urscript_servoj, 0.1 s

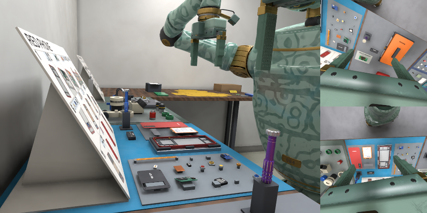R joints 132 48 -70 130 -104 135 -140, 369 -185 240, 0 0 -100, 0 100 0, 110. L joints 138 44 -95 97 159 -128 101, 535 223 234, 0 0 -100, 0 100 0, 110. Torso joints 143. Base. Camera 808 386 221, -45 -88 -18, -89 45 5
servoj([2.3005, 0.8402, -1.2239, 2.2673, -1.8135, 2.3594, -2.4519]) # right
rq_move(0) # right
servoj([2.4116, 0.7656, -1.6567, 1.6965, 2.7725, -2.2408, 1.7621]) # left
rq_move(0) # left
set_torso([0.143])
set_base([0.000, 0.000, 0.0000])

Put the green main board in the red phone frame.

servoj([2.3003, 0.8416, -1.2257, 2.2666, -1.8149, 2.3596, -2.4547]) # right
servoj([2.4104, 0.7640, -1.6563, 1.6944, 2.7720, -2.2403, 1.7613]) # left
set_base([-0.004, 0.049, -0.0148])
